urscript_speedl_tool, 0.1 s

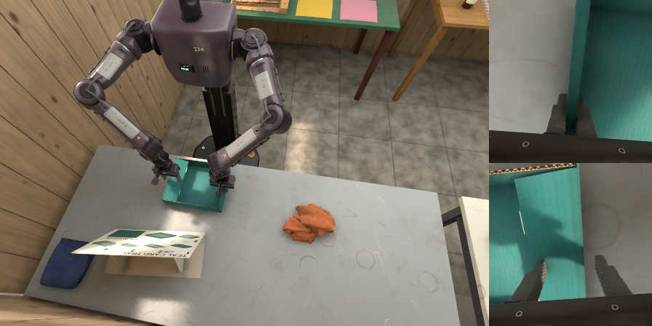R -381 1160 547, 0 100 0, -99 0 17, 62. L -129 1205 505, 2 100 0, -99 2 17, 9. Base. Camera 1231, -2 88 47, 100 3 0

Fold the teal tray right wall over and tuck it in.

speedl(in_tool([0.002, 0.007, 0.039, 0.00, 0.00, 0.00]), a=5) # right
rq_move(110) # right
speedl(in_tool([0.000, 0.000, 0.000, 0.00, 0.00, 0.00]), a=5) # left
rq_move(255) # left
set_base([0.000, 0.000, 0.00])
